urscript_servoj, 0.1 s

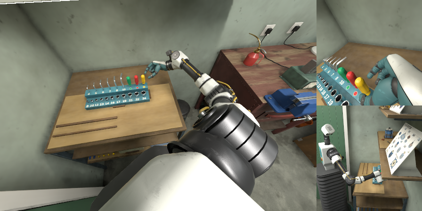R joints 13 53 82 101 -54 12, 524 -403 155, 17 82 -55, 98 -21 0, 22, tips 15 21 124, 15 73 125, 6 43 74, -10 40 66, -22 39 60. Torso joints 447. Base. Head -43 55. Camera 45 -55 658, 42 -38 -83, -68 -74 0
servoj([0.2317, 0.9262, 1.4305, 1.7585, -0.9365, 0.2135])
rq_move(196)
set_thumb([0.015, 0.021, 0.124])
set_index([0.015, 0.073, 0.125])
set_middle([0.006, 0.043, 0.074])
set_ring([-0.010, 0.040, 0.066])
set_little([-0.022, 0.039, 0.060])
set_torso([0.447])
set_base([0.000, 0.000, 0.0000])
set_head([-0.7451, 0.9662])

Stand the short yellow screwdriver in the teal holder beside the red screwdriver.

servoj([0.0527, 1.1000, 1.6496, 1.8647, -0.7663, 0.3251])
rq_move(194)
set_index([0.015, 0.072, 0.125])
set_middle([0.007, 0.043, 0.074])
set_ring([-0.010, 0.040, 0.065])
set_little([-0.021, 0.039, 0.060])
set_base([0.000, 0.000, 0.0001])
set_head([-0.7435, 0.9641])
